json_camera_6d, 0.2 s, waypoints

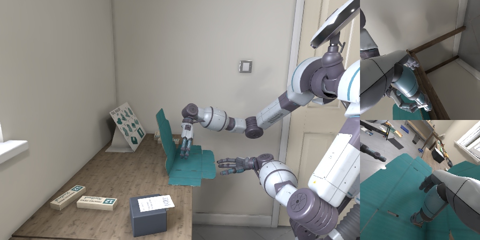R 34 188 1427, -14 97 21, -13 19 -97, 90, tips 22 2 153, 30 113 155, 6 113 154. L 235 272 1381, -97 21 10, -7 14 -99, 119, tips 21 13 152, 30 -130 154, 6 -130 154. Base. Camera 1333, 1 -97 -24
{"right": {"position": [0.034, 0.188, 1.427], "rotation": [0.981, 0.167, -0.094, -0.126, 0.190, -0.974], "gripper": 0.090, "thumb": [0.022, 0.002, 0.153], "index": [0.030, 0.113, 0.155], "middle": [0.006, 0.113, 0.154]}, "left": {"position": [0.235, 0.272, 1.381], "rotation": [0.225, 0.966, 0.125, -0.071, 0.144, -0.987], "gripper": 0.119, "thumb": [0.021, 0.013, 0.152], "index": [0.030, -0.130, 0.154], "middle": [0.006, -0.130, 0.154]}, "base": [0.000, 0.000, 0.000]}

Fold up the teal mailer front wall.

{"right": {"position": [0.035, 0.189, 1.427], "rotation": [0.981, 0.167, -0.096, -0.127, 0.188, -0.974], "gripper": 0.090, "thumb": [0.022, 0.003, 0.153], "index": [0.030, 0.113, 0.155], "middle": [0.006, 0.114, 0.154]}, "left": {"position": [0.235, 0.275, 1.383], "rotation": [0.220, 0.967, 0.126, -0.075, 0.145, -0.987], "gripper": 0.119, "thumb": [0.020, 0.014, 0.152], "index": [0.030, -0.130, 0.154], "middle": [0.006, -0.130, 0.154]}, "base": [0.000, -0.001, 0.000]}
